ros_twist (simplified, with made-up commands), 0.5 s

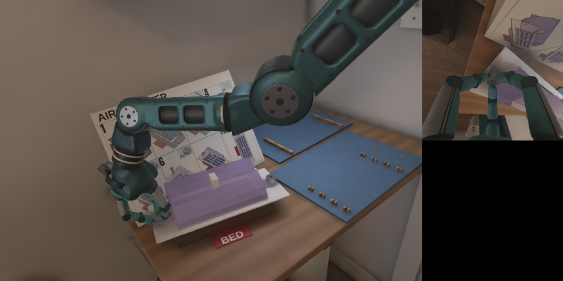R 368 403 73, 2 -21 -98, 9 -97 21, 19, tips 0 -19 151, 15 9 150, -15 9 150. Base. Camera -157 422 525, 83 -27 -49, -37 -92 -12

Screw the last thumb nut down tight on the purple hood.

twist: {linear: {x: 0.000, y: -0.002, z: -0.003}, angular: {x: -0.01, y: -0.01, z: -0.43}}
gripper: {position: 0.016}
thumb: {thumb_x: 0.000, thumb_y: 0.000, thumb_z: 0.000}
index: {index_x: 0.000, index_y: 0.000, index_z: 0.000}
middle: {middle_x: 0.000, middle_y: 0.000, middle_z: 0.000}
cmd_vel: {linear: {x: 0.000, y: 0.000}, angular: {z: 0.000}}
